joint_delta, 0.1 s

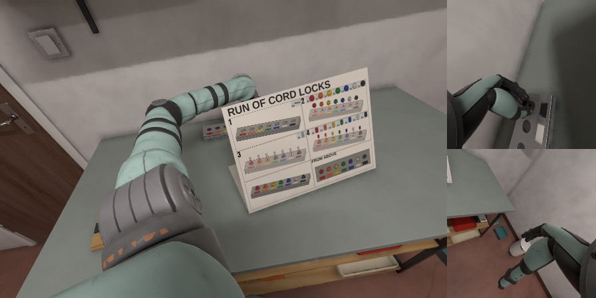R joints 108 83 -68 133 -128 100 -134, 428 -186 278, 0 0 -100, 100 0 0, 81, tips 13 -10 103, 18 89 104, 3 90 105. L joints 22 82 -17 72 84 -58 42, 503 637 42, 0 0 -100, -88 -47 0, 12, tips 12 -26 105, 21 -52 106, 5 -51 105. Torso joints 225. Base. Head 62 39. Camera 109 77 514, 26 68 -68, 88 -46 -13

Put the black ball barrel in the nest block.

L495494500497493511496488t500498500i500502499m500500500 B500500500 E500500
